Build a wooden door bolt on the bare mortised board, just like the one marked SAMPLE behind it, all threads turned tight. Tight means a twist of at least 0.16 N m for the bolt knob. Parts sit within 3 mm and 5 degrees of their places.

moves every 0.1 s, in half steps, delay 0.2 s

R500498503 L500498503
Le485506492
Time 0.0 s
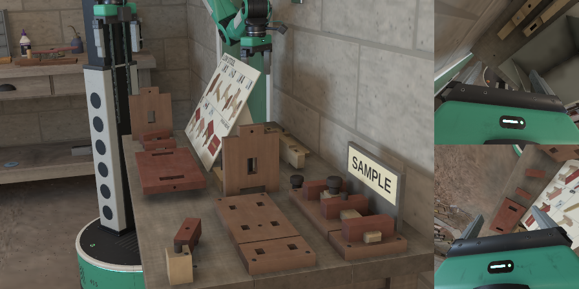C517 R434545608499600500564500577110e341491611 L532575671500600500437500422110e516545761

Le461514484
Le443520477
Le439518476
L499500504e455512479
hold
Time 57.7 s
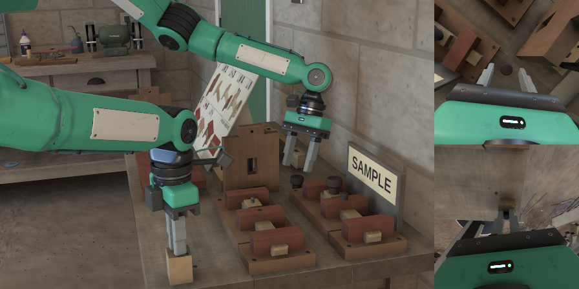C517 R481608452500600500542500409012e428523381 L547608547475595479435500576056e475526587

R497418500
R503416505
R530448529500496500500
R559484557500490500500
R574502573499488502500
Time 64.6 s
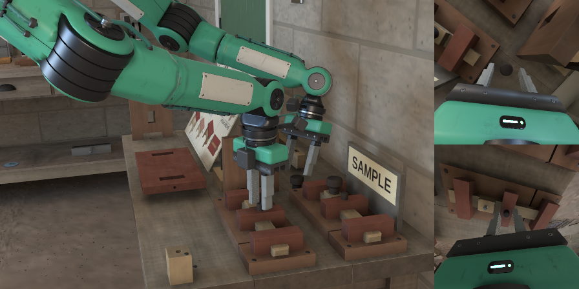C517 R519604488500600500559500419027e457520424 L547613547475594479435500576056e476526583

R456468435 L496518499500500500460
R443480416500500500500 L496506499501500498460
R442480415 L495498496500500497460
R442480415
R440480416 L496498502500500500460
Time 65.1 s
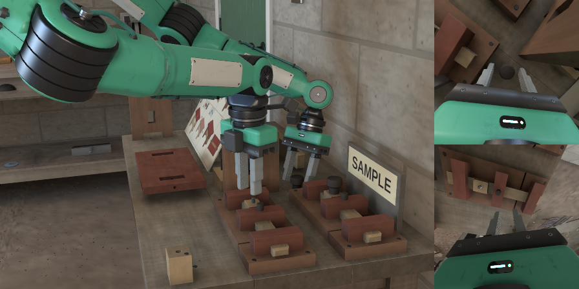C517 R511594475500600500559500419027e451517403 L547618547475595479435500576056e477526579

R443480416 L496498502500500500467
R443480416 L497498500
R443482416
R445482417
R449482424
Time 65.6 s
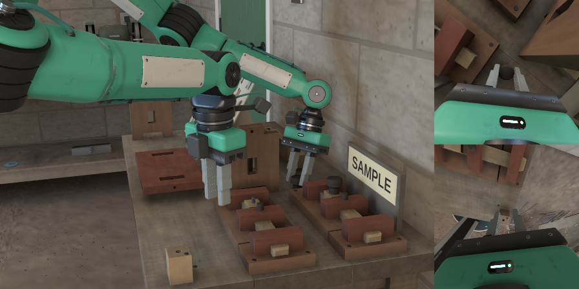C517 R496589453500600500559500419027e437513380 L547618547476595478435500576032e477526579

R456484435
R466486451
R474490466500500500500
R486494483
hold
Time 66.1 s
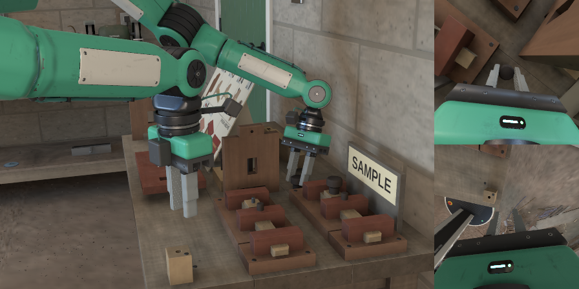C517 R484585436500600500559500419027e425507367 L547618547476595479435500576032e477526579

hold
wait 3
R499500502
hold
hold
R499498502
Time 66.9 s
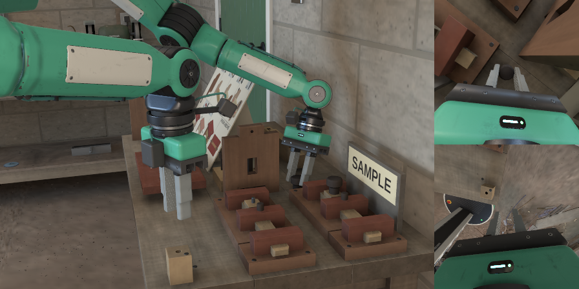C517 R483585435500600500559500419027e425507366 L547618547476595479435500576032e477526579

hold
L497496500
L497482500
L497460500
L497430503
L496406502500498500500
L496392499502494501500
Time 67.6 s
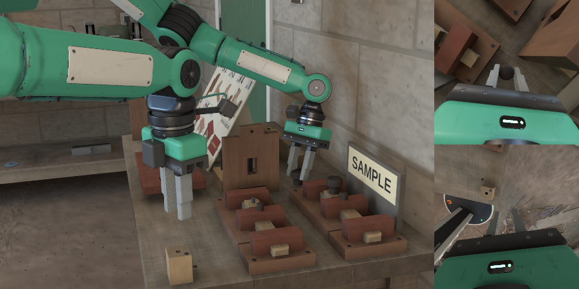C517 R484585435500600500559500419027e425507366 L547610547476595479435501576032e475527585

L495390496505490504500
L494388495505486504500
L494392492506482505500e509474529
L489412488513466506500
L486434480519450509500
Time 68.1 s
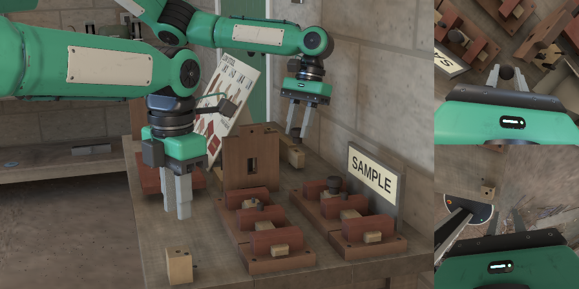C517 R483585435500600500559500419027e425507366 L546582546477595480427497569032e474523598

L480460472523434510500
R497498500 L478478467527424508500
L476488466529420507500
L478492467527418505500
L476500466526418504500
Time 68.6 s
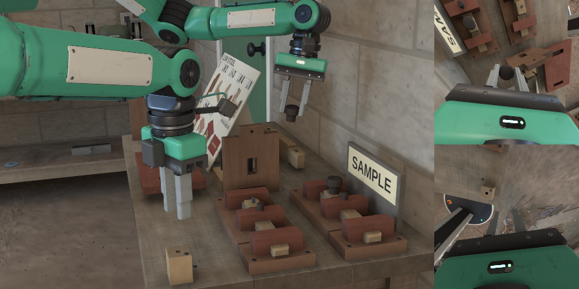C517 R483585435500600500559500419027e425507366 L541572539480597488403482513032e473524597

L476506466527418502500
L476512466527418500500
L478520467525418498500
L478524467525418495500
L477524469524418494500
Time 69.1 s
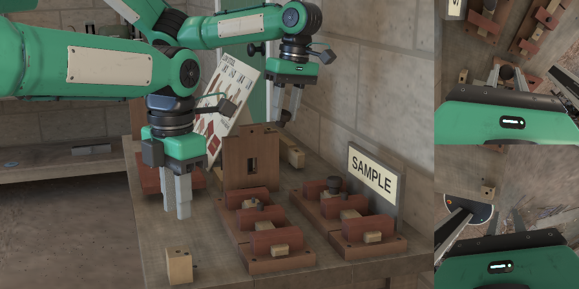C517 R483585435500600500559500419027e425507366 L536575530484599498422487439032e470531588

L477524469522418493500
L478524467521416492500
L476524466522416490500
L477524469522418487500
L477524469522418484500
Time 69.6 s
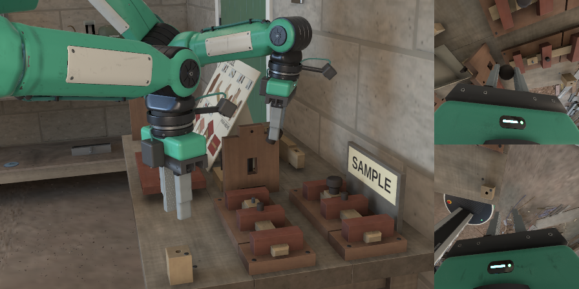C517 R483585435500600500559500419027e425507366 L530582521488599509486507401032e464539575

L477524469520418483500
L478524467519418482500
L477524469517420480500
L477524469517420478500
L477526469515418476500
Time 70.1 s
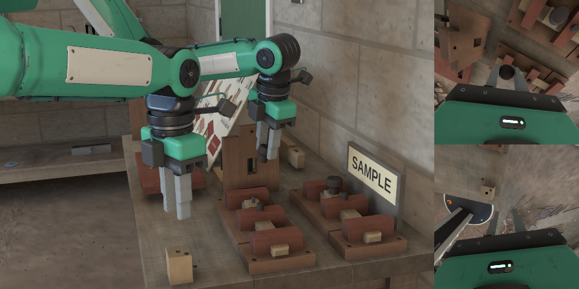C517 R483585435500600500559500419027e425507366 L524589512493598520559520421032e455546560

L478524467515418473500e472508444
L477524469515420473500
L478522470514422472500
L478524470512426474500
L485524481509454481500
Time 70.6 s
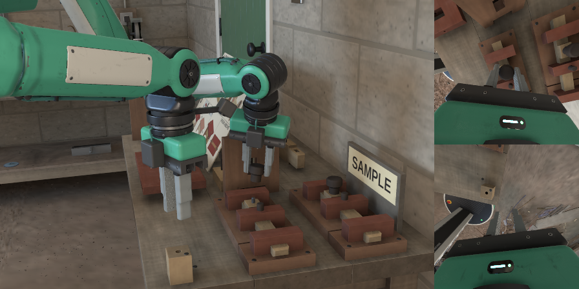C517 R483585434500600500559500419027e425507366 L519596503497596529599508485032e446548545

L494524495504484493500
L499516504
hold
hold
hold
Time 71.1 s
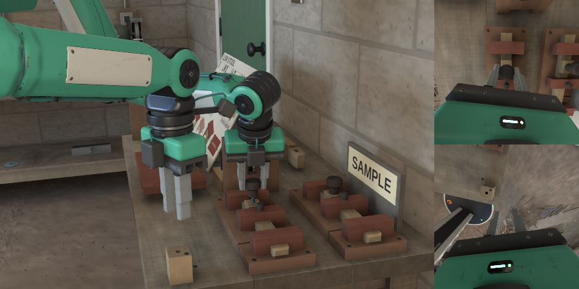C517 R483585435500600500559500419027e425507366 L517600501498595533600500506032e443549540

hold
hold
L497498503500498500500
hold
hold
L499498502
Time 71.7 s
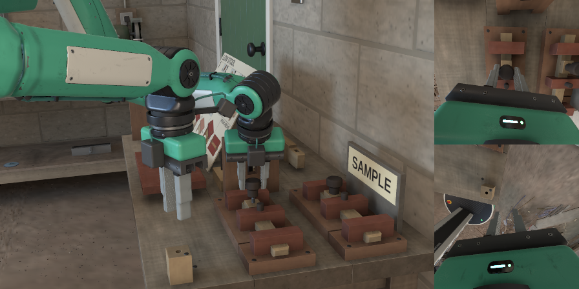C517 R483585434500600500559500419027e425507366 L517600501498595533600500506032e443549540

hold
L500500503
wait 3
L499504507
L499508510
L499510507
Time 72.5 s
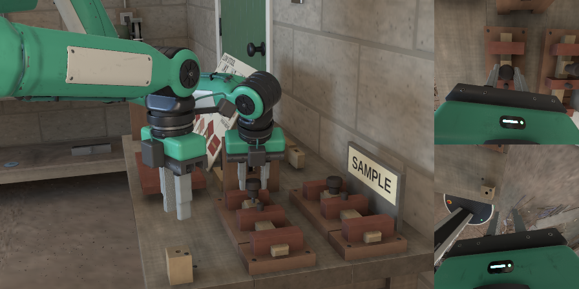C517 R483585434500600500559500419027e425507366 L517601501498594533600500507032e443549540

L499506504
L499506502
L499506502
hold
hold
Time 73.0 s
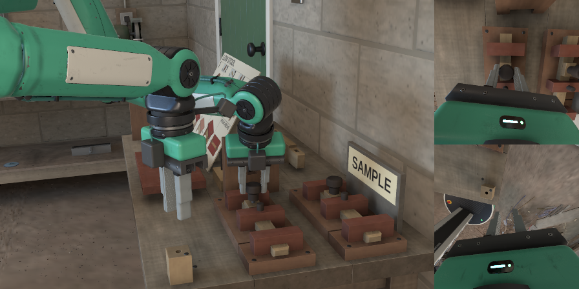C517 R483585435500600500559500419027e425507366 L517604502498594533600500507032e443549541

hold
L497500503
L497502503500500500516
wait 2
L499500502
L499498502497500500500
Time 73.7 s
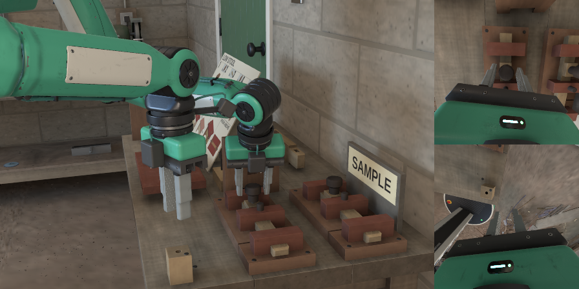C517 R483585434500600500559500419027e425507366 L517604502498594533600500507048e443549541

L499498502487500499500
L499500502476500497500e487512524
L499500502471500496500
L499500502470500498500
L500500500470500498500
